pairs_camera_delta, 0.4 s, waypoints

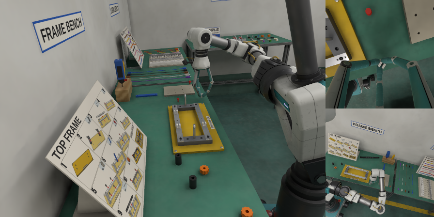R 199 -73 1152, 7 88 46, 72 -36 59, 5, tips 0 -6 199, 9 5 200, -10 5 200. Base. Camera 510, -7 -89 -46

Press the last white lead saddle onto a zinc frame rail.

position x=-13 y=-11 z=-56 rotation rx=+0.9 ry=+11.1 rz=+5.8 grip=-5 thumb thumb_x=+0 thumb_y=+5 thumb_z=-2 index index_x=-12 index_y=-4 index_z=-4 middle middle_x=+11 middle_y=-5 middle_z=-4 | base forward=+0 left=+0 turn_left=+0.0
